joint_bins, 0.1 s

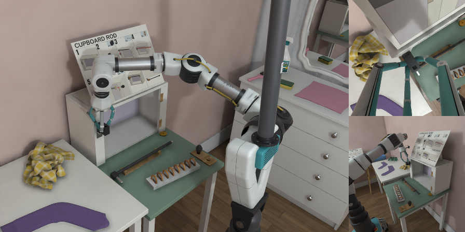R joints 117 -4 -109 49 -75 85 28, 690 114 241, 22 -11 -97, -91 -38 -16, 17, tips 0 -5 199, 28 17 202, -6 5 199. Torso joints 263. Base. Camera -282 939 1133, 49 -68 -54, -79 -61 7

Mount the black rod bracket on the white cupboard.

128 128 128 128 128 128 128 4 128 128 128 128 128 128 128 128 128 128 128 128 128
